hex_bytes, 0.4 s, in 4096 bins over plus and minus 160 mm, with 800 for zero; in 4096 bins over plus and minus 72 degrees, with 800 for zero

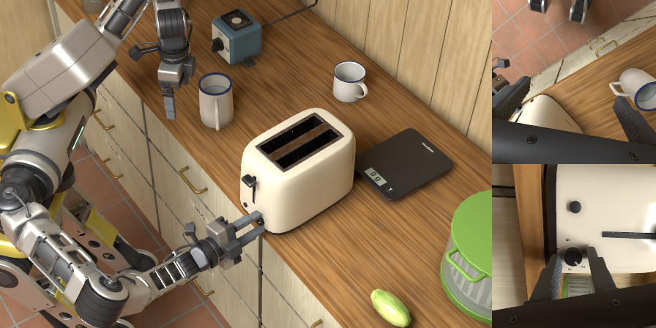R 13 1489 1205, 79 0 61, -17 -96 21, 34. L -168 1268 1400, 0 100 0, 19 0 98, 110. Camera 1528, -1 73 68, 100 1 0

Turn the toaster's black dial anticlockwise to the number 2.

7F77FF786800800800B0B800800800800800800000
